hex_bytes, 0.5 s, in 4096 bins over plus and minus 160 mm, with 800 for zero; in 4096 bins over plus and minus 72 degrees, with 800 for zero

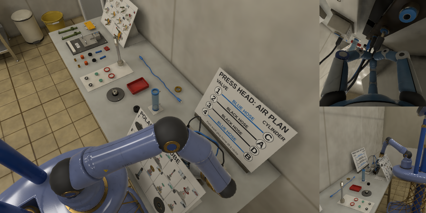R 114 882 359, -44 60 66, -83 1 -56, 5, tips 0 -12 133, 9 6 132, -8 6 132. Base. Camera 982, 0 81 59, 100 0 0

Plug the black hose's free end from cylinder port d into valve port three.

8727F27AD800800800FFF800800800800800800800800800800800800
